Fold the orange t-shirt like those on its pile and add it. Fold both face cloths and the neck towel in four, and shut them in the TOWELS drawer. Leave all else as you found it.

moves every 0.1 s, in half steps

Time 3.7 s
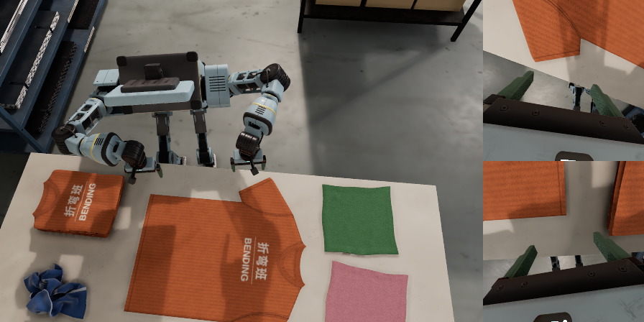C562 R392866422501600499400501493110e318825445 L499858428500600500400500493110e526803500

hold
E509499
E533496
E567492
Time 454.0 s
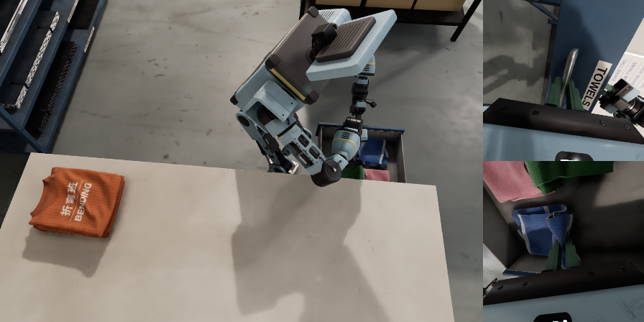C562 R633920488530595505405529510009e578855420 L643934521493534406496406466012e649857623

R468530502503500505500
R468530502502500506500
R466528503502500506500
R466528503502500506500
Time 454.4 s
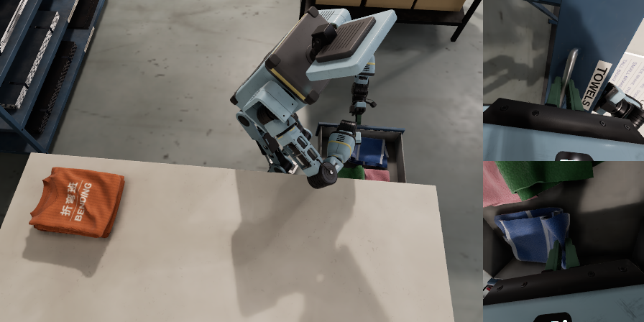C562 R626927489526596507404525510009e574859419 L643934521493534406496406466012e649857623

R463528503502500506500
R463526503503500508500e489508495
R465522502503498508500
R471518503501498509500
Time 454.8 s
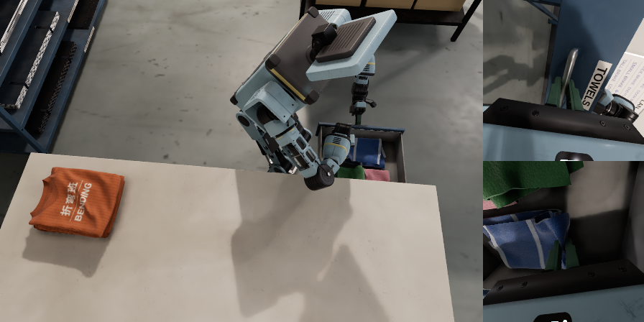C562 R619932489521597508403521510009e572861418 L643934521493534406496406466012e649857623

R475514502500500507500
R484508501501500504500
R491504501
hold
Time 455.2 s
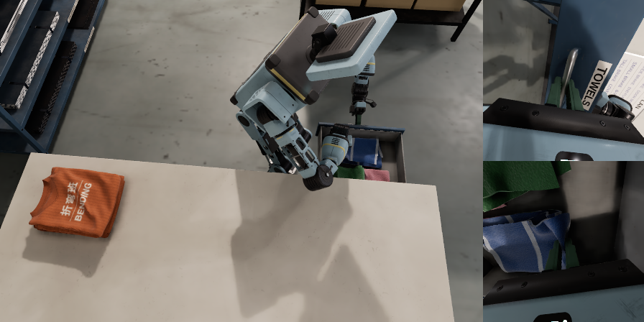C562 R616934490519598509402518510009e570862418 L643934521493534406496406466012e649857623

hold
hold
R500500500498500501508
hold
R499498498500500500512
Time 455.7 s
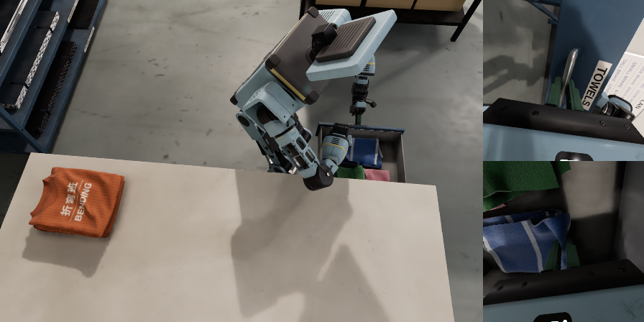C562 R616934490518598508402518510011e571862419 L643934521493534406496406466012e649857623

R496494501
R491484501500500500516
R486468500
R487448499498500501504
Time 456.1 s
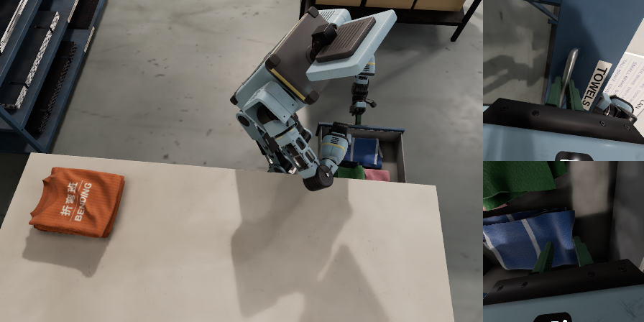C562 R614930490519598508402518510039e570861417 L643934521493534406496406466012e649857623

R495434496498500504500
R502428492496500508500
R504428488494500509500
R505428485496500508504
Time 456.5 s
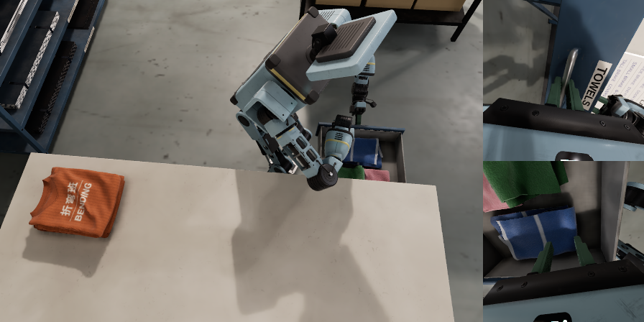C562 R614915488515599505401514510041e574853415 L643934521493534406496406466012e649857623

R501430483497500507500
R498432475496500505500
R496434469496500505500
R494434461496500505500
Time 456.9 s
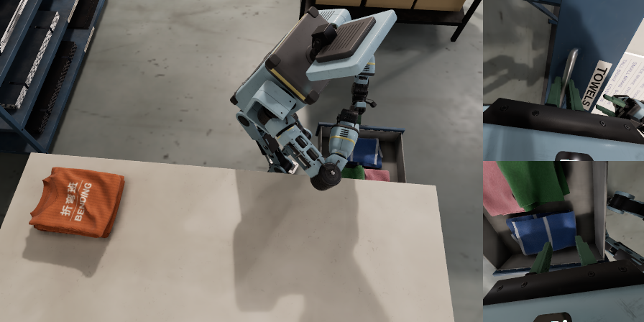C562 R613900483511599503401510509045e575845411 L643934521493534406496406466012e649857623

R490436456496500505500
R489438450498500504503
R488442446498500504500e470452465
R488446446498500504500
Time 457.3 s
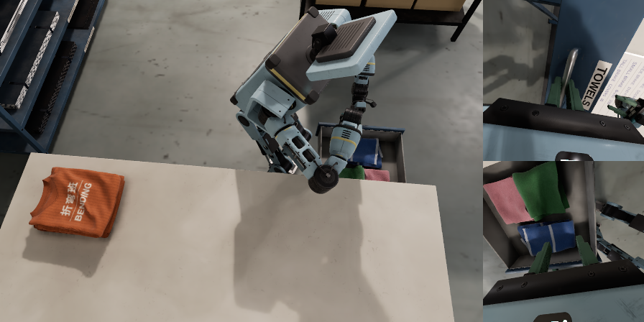C562 R611886473508600501401508509048e570835404 L643934521493534406496406466012e649857623

R489452443496500505500
R487460444
R485466445499500503500
R482470444501502504503
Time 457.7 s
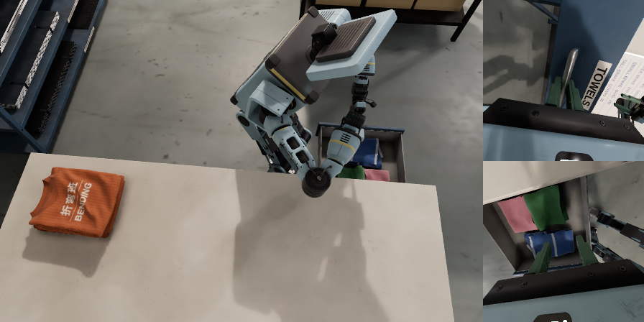C562 R608877460505600499401505509048e561828397 L643934521493534406496406466012e649857623

R480470444
R477470443499500503500
R476472442
R473476441499500503500
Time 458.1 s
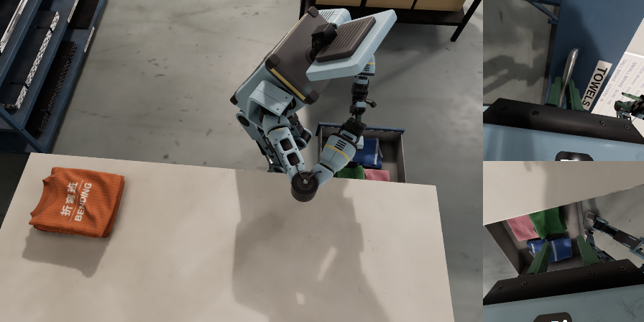C562 R603871448503600500401503509051e549824392 L643934521493534406496406466012e649857623

R468476437
R465478437499500503503
R464480435e425482485
R463484433
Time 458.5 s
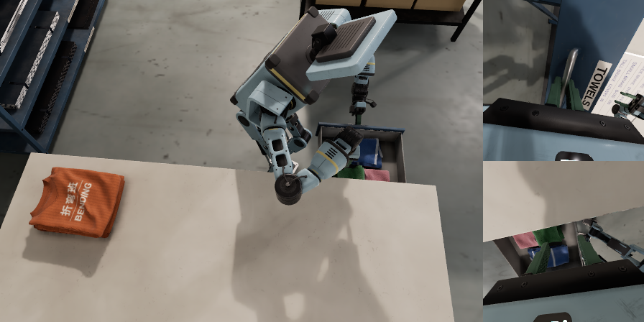C562 R596866434502600499400502509054e533821388 L643934521493534406496406466012e649857623

R460486433501500502500
R461488434
R465492439499500503500
R471496452
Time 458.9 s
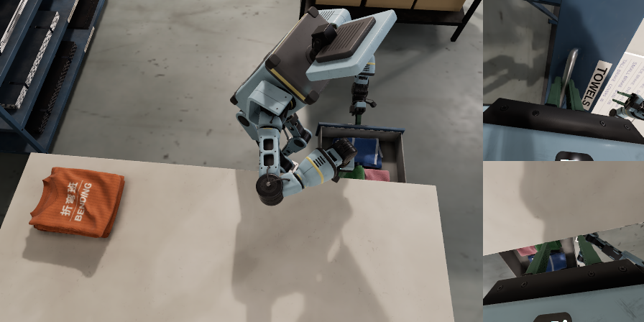C562 R587863420501600500400501509054e518820388 L643934521493534406496406466012e649857623

R479498464
R487500477
hold
R499500498
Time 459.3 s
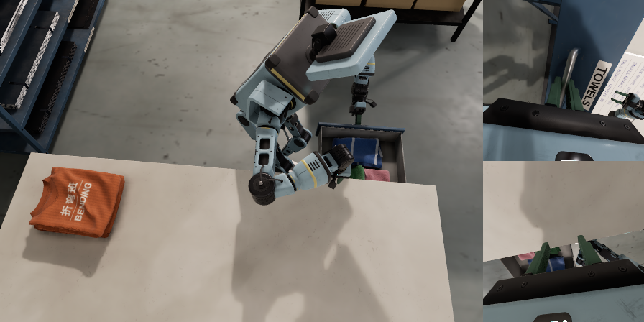C562 R584863414500600500400500509054e512820388 L643934521493534406496406466012e649857623

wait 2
L499500496
L499500488
L498500475
L495500460
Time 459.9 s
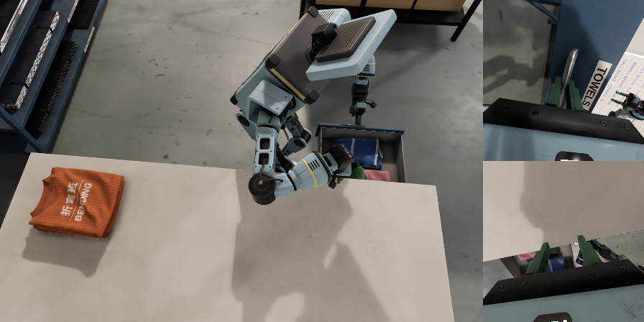C562 R584863415500600499400500509054e512820388 L643934519493534406496406466012e649858623

L496500450
L496500443
L494500440
L495498438
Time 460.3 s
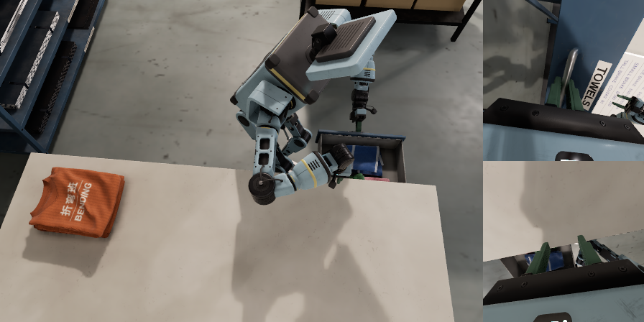C562 R584863415500600499400500509054e512820388 L642934508493534406496406466012e649864618

L495498438
L495498438
L494498437
L495498438
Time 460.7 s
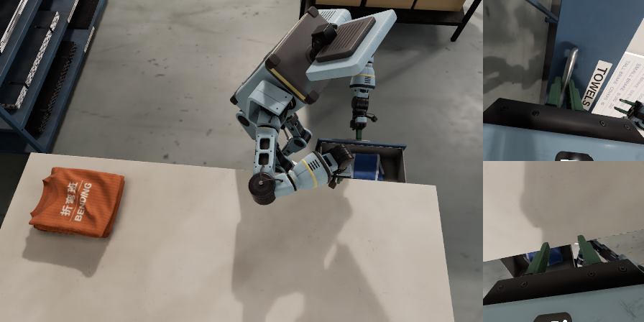C562 R584863415500600499400500509054e512820388 L641934496493535406496406466012e648871611

L495498438
L495498438
L495498438
L495498438
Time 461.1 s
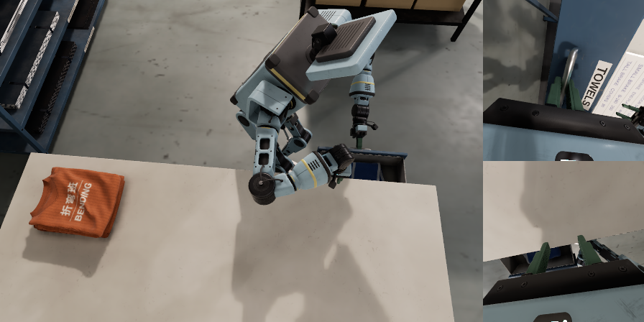C562 R584863415500600499400500509054e512820388 L640934484493535406496406466012e646877603

L495498438
L495498438
L495498438
L495498438
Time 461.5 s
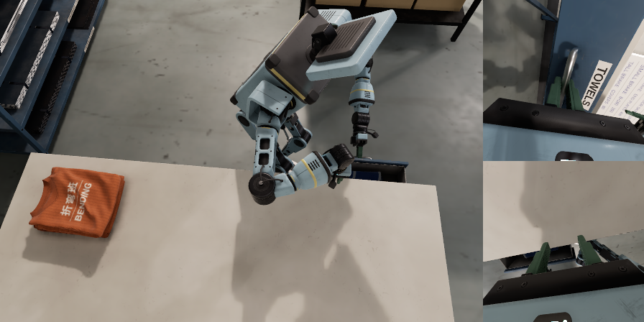C562 R584863415500600499400500509054e512820388 L638934472492534406496406466012e644882593

L496498440
L496498440
L495498438
L497498437
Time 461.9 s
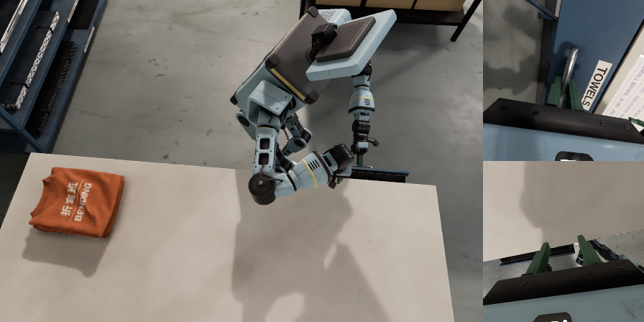C562 R584863415500600499400500509054e512820388 L637934459492534406496406466012e642886583

L495498438
L496498440
L496498443
L497498449
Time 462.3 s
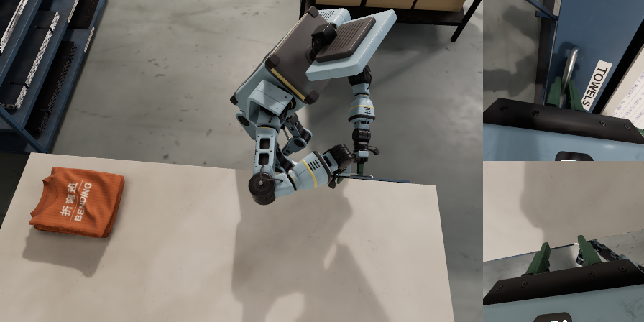C562 R584863415500600499400500509054e512820388 L636934447492534406496406466012e640887571

L497498459
L499498469
L500498478
hold
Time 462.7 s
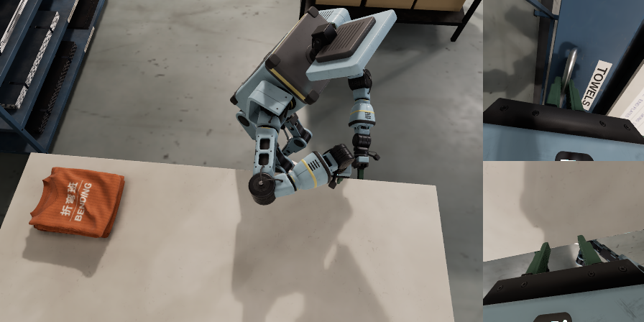C562 R584863415500600499400500509054e512820388 L635934441492534406496406466012e639887564

hold
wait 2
L501498494
L502498492
L499498488
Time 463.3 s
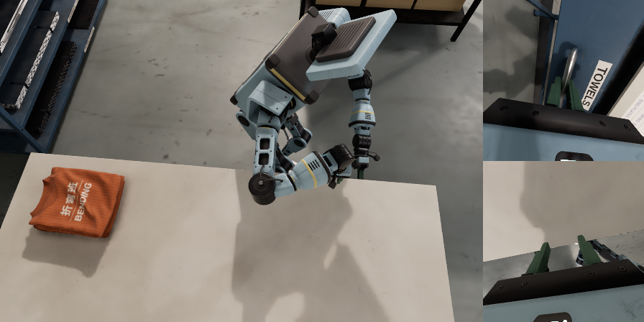C562 R584863415500600499400500509054e512820388 L635934440492534406496406466012e639887563

L500498486
L500498486
L500498486
L500498486
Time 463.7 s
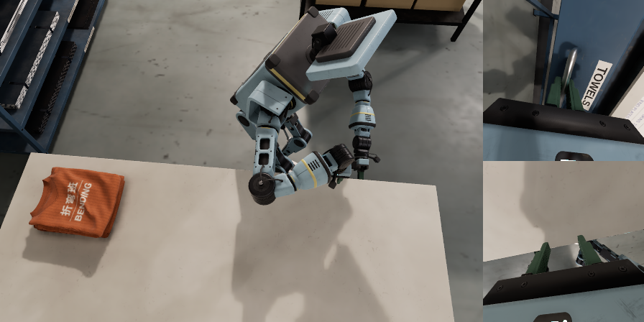C562 R584863415500600499400500509054e512820388 L635934438492534406496406466012e639886561

L499498484
L499498484
L500498486
L500498486
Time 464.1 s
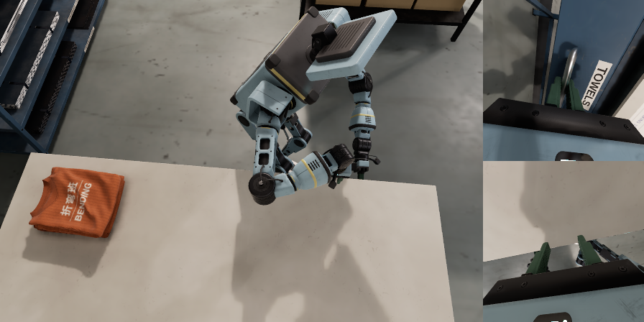C562 R584863415500600499400500509054e512820388 L635934435492534406496406466012e639886558

L500498486
L500498486
L500500500
hold
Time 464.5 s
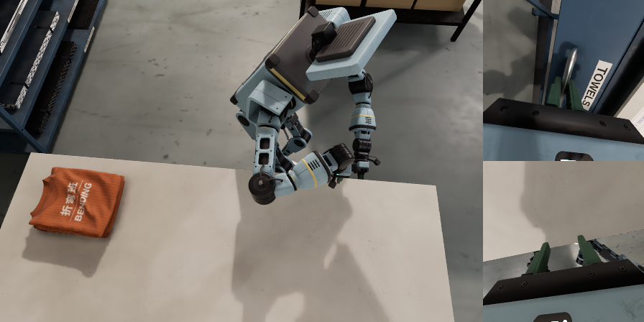C562 R584863415500600499400500509054e512820388 L635934434492534406496406466012e639885557

hold
hold
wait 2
L502498499500500500504
hold
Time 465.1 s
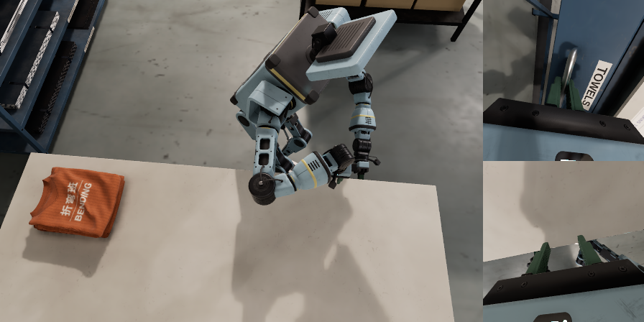C562 R584863414500600499400500509054e512820388 L635934434492534406496406466012e639885557

L502498499500500500511
hold
L498502501500500500518
L499502503
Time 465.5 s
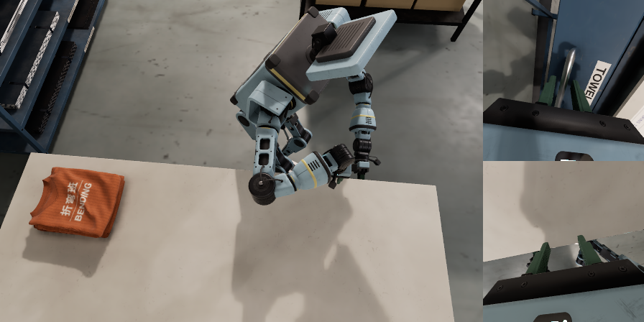C562 R584863414500600499400500509054e512820388 L635934434492534406496406466037e639885557

L501498509500500500507
L502490532
L504480557500500500504
L507474569501502497500
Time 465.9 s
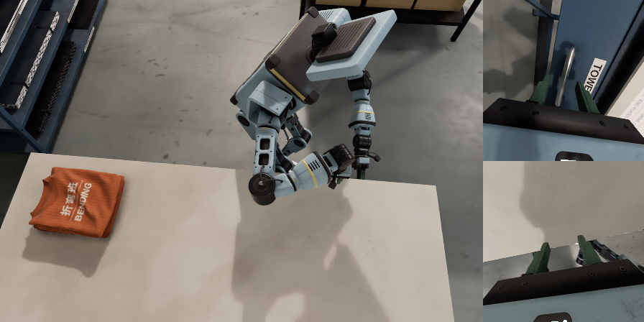C562 R584863414500600499400500509054e512820388 L635932441492534406496406466048e638888565

L506470570504504495504
L505472566506506494500
L506472563506506491503
L506470560506506491500
